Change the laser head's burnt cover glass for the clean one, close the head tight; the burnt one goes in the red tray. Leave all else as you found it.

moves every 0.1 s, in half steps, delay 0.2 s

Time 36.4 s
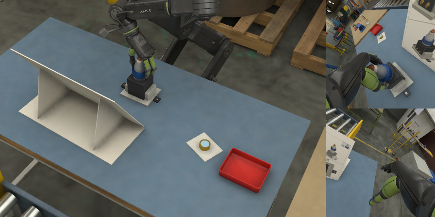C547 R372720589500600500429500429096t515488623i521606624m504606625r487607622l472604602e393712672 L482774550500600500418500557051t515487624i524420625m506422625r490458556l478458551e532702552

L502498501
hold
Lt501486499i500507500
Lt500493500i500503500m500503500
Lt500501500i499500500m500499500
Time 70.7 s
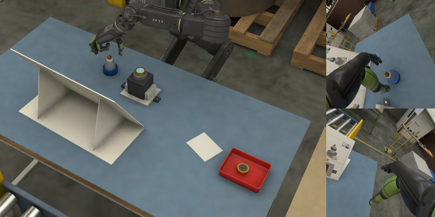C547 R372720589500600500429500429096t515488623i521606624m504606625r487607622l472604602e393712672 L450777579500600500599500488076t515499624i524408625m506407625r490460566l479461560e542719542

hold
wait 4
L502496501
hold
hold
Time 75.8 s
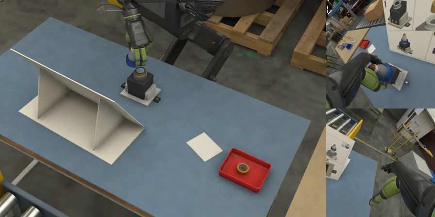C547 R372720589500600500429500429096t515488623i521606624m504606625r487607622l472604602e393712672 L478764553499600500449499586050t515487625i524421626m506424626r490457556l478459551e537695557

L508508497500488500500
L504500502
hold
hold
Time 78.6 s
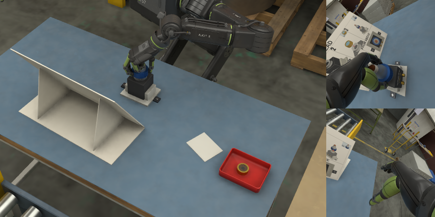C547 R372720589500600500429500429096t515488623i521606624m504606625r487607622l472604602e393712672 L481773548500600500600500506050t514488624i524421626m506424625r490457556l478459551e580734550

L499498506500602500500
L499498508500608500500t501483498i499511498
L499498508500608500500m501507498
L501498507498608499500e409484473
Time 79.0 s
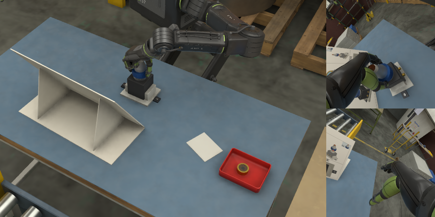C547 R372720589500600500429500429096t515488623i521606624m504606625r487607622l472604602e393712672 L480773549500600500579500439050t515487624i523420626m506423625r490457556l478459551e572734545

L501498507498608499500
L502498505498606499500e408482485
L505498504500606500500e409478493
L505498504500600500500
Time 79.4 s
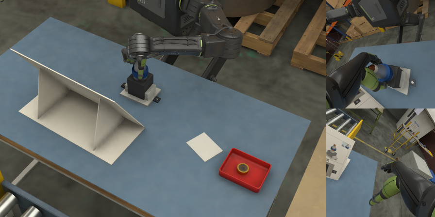C547 R372720589500600500429500429096t515488623i521606624m504606625r487607622l472604602e393712672 L480773550500600500511500401050t514487624i523421625m506423625r490457556l478459551e554732540

L504498502498562499500
L504496500498522499500
L504498500
L503498499500500500500t503482498
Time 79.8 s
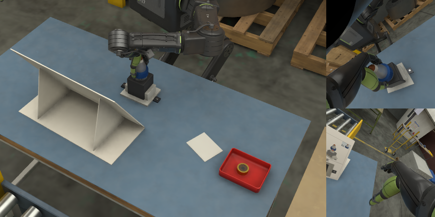C547 R372720590500600500429500429096t515488623i521606624m504606625r487607622l472604602e393712672 L480773550500600500456500410050t514487624i524421625m506423625r490457556l478459551e539729539

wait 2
Lt503487499i499508500m500506499
Lt501496500i500503500m500502500
Lt500501500i500499500m500499500
Lt500503500i500497500m500497500
Lt500505500i500495500m500495500
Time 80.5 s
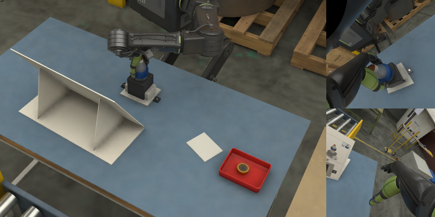C547 R372720589500600500429500429096t515488623i521606624m504606625r487607622l472604602e393712672 L480773550500600500455500411052t514488625i524420626m506422625r490457556l478459551e538729539

Lt501506500i500494500m500492500r500501504l500501504
Lt501503500i500497500r500501503l500501503
Lm500496500r500502507l501502506
L501498503500492500500t501499500r500501504l500500503
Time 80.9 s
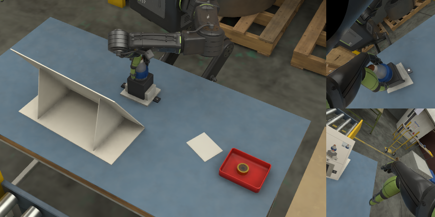C547 R372720589500600500429500429096t515488623i521606624m504606625r487607622l472604602e393712672 L480773550500600500455500411063t514493625i524414626m506416625r490458557l478459552e538729539

L501500503500456500500l500500503e530502500
L500500500500416500500m500501500r500500502l500500502
L501498498500396500500r500500502e582506508
L501498498500390500500r500500502
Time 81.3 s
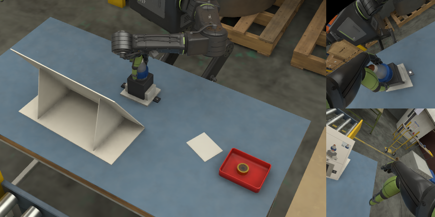C547 R372720589500600500429500429096t515488623i521606624m504606625r487607622l472604602e393712672 L480774550500600500475500403064t515493625i524414626m506414625r490459562l478460557e541729539

L503498499499390502500r500500502l501500501
L503498499499392502500e593512526
L501496498501390503500
L502496501501392503500r500500501l500501501
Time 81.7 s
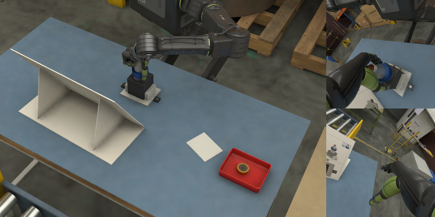C547 R372720589500600500429500429096t515488623i521606624m504606625r487607622l472604602e393712672 L481774549501600499553499415063t515493625i524414626m506414625r490459565l479460558e560732541

L502498501501398503500
L502498501499404502500
L503496503500408500500e529502517
L503496503500408500500
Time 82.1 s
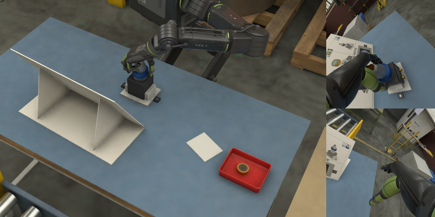C547 R372720589500600500429500429096t515488623i521606624m504606625r487607622l472604602e393712672 L481774548500600500597500476063t515493625i524414626m506414625r490459566l479461559e576735547

L501498503500408500500
L503498503500406500500
L503498503500404500500e457452488
L500498504500402500500
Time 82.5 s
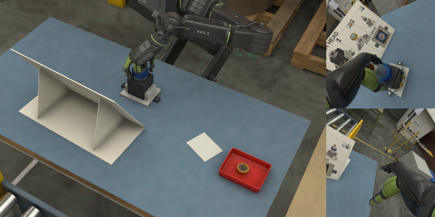C547 R372720589500600500429500429096t515488623i521606624m504606625r487607622l472604602e393712672 L481774549501600500591499542063t515493625i524414626m506414625r490459566l479461560e580735549

L500496504500398500500
L502498505500394500500e396422489
L502498505501392498500
L502498505501390498500
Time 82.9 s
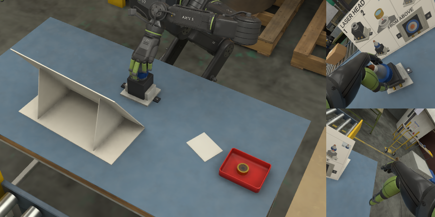C547 R372720589500600500429500429096t515488623i521606624m504606625r487607622l472604602e393712672 L482774549499600500540500592063t515493625i524414626m506414625r490459566l479461560e567723546

L499498506501392498500e389448508
L499498506501390498500e401444522
L499498506501394498500e415440534
L502498505501432498500
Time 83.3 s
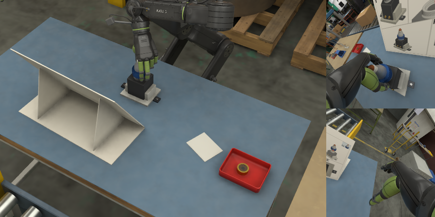C547 R372720589500600500429500429096t515488623i521606624m504606625r487607622l472604602e393712672 L482774550499600500462500592063t515493625i524414626m506414625r490459566l479461560e545710547

L501496503501474498500e479484513
hold
hold
Lt500496500i500504500m500505500
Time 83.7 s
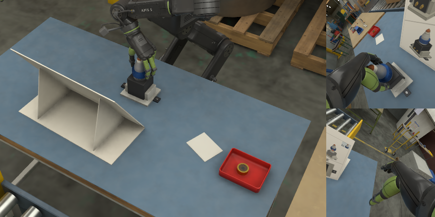C547 R372720589500600500429500429096t515488623i521606624m504606625r487607622l472604602e393712672 L482774550500600500428500569063t515493625i524414626m506414625r490459566l479461560e533702552

hold
Lt500495500i500504500m500505500
Lt500496500i500505500m500505500
Lt500496500i500505500
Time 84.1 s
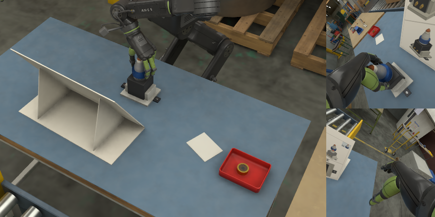C547 R372720589500600500429500429096t515488623i521606624m504606625r487607622l472604602e393712672 L482774550500600500428500570057t515490625i524417626m506419625r490459566l479461560e533702552

Li500502500m500502500
Lt501485498i499506499m500506498r500500498l500499498
Lt502474495i499511498m500511497r500500497l501500497
L501498503500504500500t502473495i499512498m500512497l501499497
L503498499500540500500t502475495i499513498m500512497r500500497l501499497
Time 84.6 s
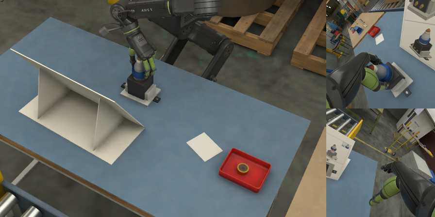C547 R372720589500600500429500429096t515488623i521606624m504606625r487607622l472604602e393712672 L482774550500600500428500570051t515487624i523420625m506422625r490459565l478461559e533702552

L505498498499582502500t501479497i499512499m500511498r500500497
L503498497499604502500t501481497i499510499m500510498l500500498e584520489
L503498497500608500500t500483498i499509500m500508499r500500497l500500498
L501498498500608500500t500485498i500507499m500507499l500500498
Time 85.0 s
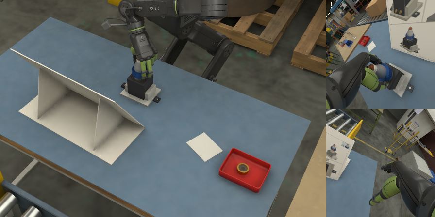C547 R372720590500600500429500429096t515488623i521606624m504606625r487607622l472604602e393712672 L482774550500600500452500587050t515486624i524420625m506422625r490459562l479460555e539703551

L501498498499606502500t500487499m500506499r500499497l500499498e614568496
L500498500499606502500t500488499i500506499l500499498
L500498500497606501500t500489499i499505500m500505499r500499498
L498498499499600502500
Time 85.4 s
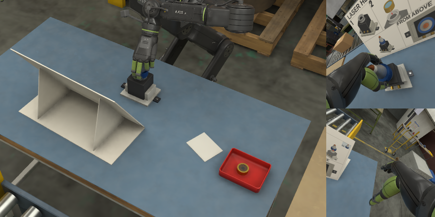C547 R372720589500600500429500429096t515488623i521606624m504606625r487607622l472604602e393712672 L482774549500600500538499592051t516487625i524421625m506422625r490459558l479459553e561713548

L497498501500594500500t499488499r499499499l500499499
L497498501500590500500i500506499r499499499
L497498501500590500500t499487498i500507499
L497498501502590501500m500506498r500499499
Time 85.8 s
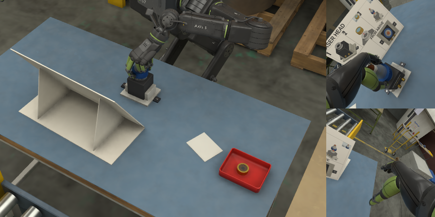C547 R372720589500600500429500429096t515488623i521606624m504606625r487607622l472604602e393712672 L481774549501600499590499544051t516487625i523420626m506422625r490458557l478458551e578730550

L497498501502592501500e484514486
L499498502502592501500
L498498504502600501500
L498498505500604500500t499487499m500508499
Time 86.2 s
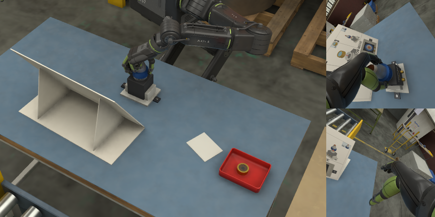C547 R372720589500600500429500429096t515488623i521606624m504606625r487607622l472604602e393712672 L481774549500600499598499479051t516487624i524420625m507422625r490457556l478458551e579735549

L498496505500608500500i499509499
L498496505501610498500
L499498506501610498500
L499498506501608498500e400488480
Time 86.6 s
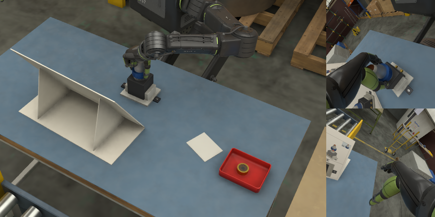C547 R372720589500600500429500429096t515488623i521606624m504606625r487607622l472604602e393712672 L480774549499600499555499417051t516486624i524419625m507421626r490457556l478458551e566733543

L501498507502610496500e400480489
L502498505500608496500
L502498505499578497500t500488498i499507499m500507498e437488498
L501498503501534498500
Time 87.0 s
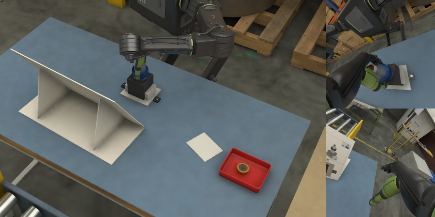C547 R372720589500600500429500429096t515488623i521606624m504606625r487607622l472604602e393712672 L480774550499600500479499402051t515487625i524420625m507422626r490457556l478458551e547730539

hold
hold
hold
Lt500494500i500503500m500503500
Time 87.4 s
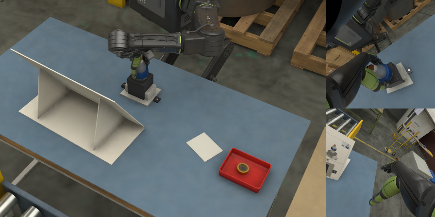C547 R372720589500600500429500429096t515488623i521606624m504606625r487607622l472604602e393712672 L481774550500600500455500411051t515487624i524420625m507422625r490457556l478458551e539729539

Lt500501500i500499500m500499500
Lt500503500i500497500m500497500
Lt500504500i500495500m500496500
Lt500505500i500494500m500493500r500501502l500501501
Lt500503500i500497500m500495500r500502506l501502505
Lr500501505l500502503
Lr500501503l501502506
